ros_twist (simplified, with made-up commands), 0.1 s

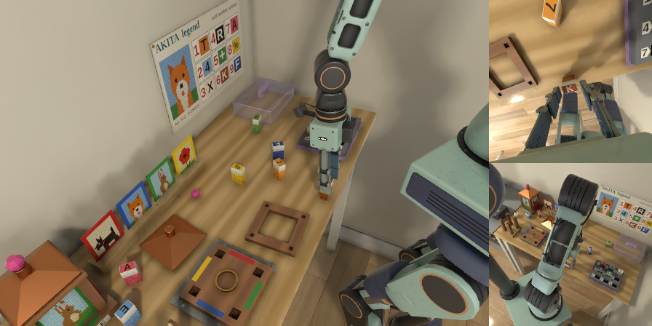R 265 175 65, -10 -5 -99, 47 -89 0, 46. Base. Camera -118 617 642, 65 -35 -68, -53 -85 -6

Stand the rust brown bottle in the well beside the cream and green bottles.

twist: {linear: {x: 0.000, y: 0.000, z: 0.000}, angular: {x: 0.00, y: 0.00, z: 0.00}}
gripper: {position: 0.027}
cmd_vel: {linear: {x: 0.000, y: 0.000}, angular: {z: 0.00}}
